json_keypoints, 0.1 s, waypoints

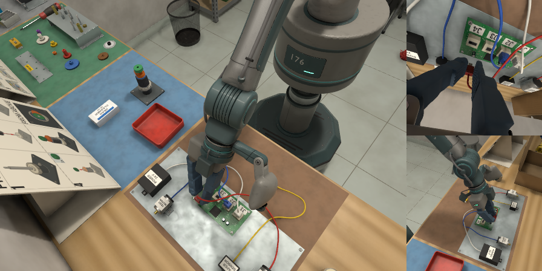R 787 49 57, 47 2 -88, 0 100 3, 14. Camera 919 219 650, -37 -39 -84, -62 78 -9
{"arm": {"points": [730.5, 46.0, 163.0, 786.7, 31.8, 56.6, 786.8, 65.9, 57.6]}}

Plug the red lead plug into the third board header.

{"arm": {"points": [700.1, 64.8, 155.4, 756.4, 57.3, 49.2, 756.5, 77.5, 49.7]}}
